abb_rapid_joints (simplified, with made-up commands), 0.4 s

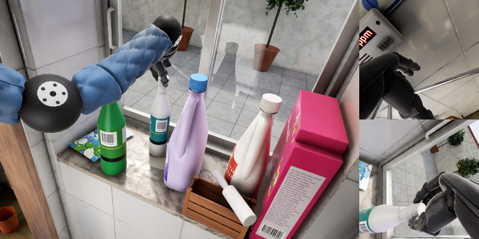R joints 49 50 -21 65 76 -70 -65, 604 -494 303, 31 -17 -93, 63 77 7, 26, tips 17 24 124, 25 66 125, 6 67 125, -14 43 56. L joints 84 53 -56 117 67 -99 55, 478 250 477, 0 0 -100, -100 0 0, 96, tips 17 13 122, 29 -106 123, 6 -107 125, -18 -107 121. Torso joints 605. Camera -23 -793 630, 78 28 -56, 40 -91 11
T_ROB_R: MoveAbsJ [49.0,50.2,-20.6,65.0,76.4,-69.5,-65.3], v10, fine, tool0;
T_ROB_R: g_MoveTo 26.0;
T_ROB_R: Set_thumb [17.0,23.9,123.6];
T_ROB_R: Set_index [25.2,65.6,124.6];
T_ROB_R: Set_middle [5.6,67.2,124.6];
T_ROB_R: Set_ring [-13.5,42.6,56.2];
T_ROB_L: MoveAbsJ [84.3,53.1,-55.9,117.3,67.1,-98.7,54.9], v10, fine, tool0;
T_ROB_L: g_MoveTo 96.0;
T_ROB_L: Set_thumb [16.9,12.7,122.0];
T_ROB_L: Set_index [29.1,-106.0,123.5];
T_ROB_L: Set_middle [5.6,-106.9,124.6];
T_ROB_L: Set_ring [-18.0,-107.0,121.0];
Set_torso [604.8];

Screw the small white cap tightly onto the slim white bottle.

T_ROB_R: MoveAbsJ [50.3,49.8,-21.4,63.7,76.0,-70.8,-65.3], v20, fine, tool0;
T_ROB_R: g_MoveTo 11.6;
T_ROB_R: Set_thumb [18.0,37.5,120.6];
T_ROB_R: Set_index [25.3,60.4,122.6];
T_ROB_R: Set_middle [5.6,61.0,122.5];
T_ROB_R: Set_ring [-13.4,42.6,56.1];
T_ROB_L: MoveAbsJ [84.3,53.1,-55.9,117.3,67.2,-98.7,54.9], v10, fine, tool0;
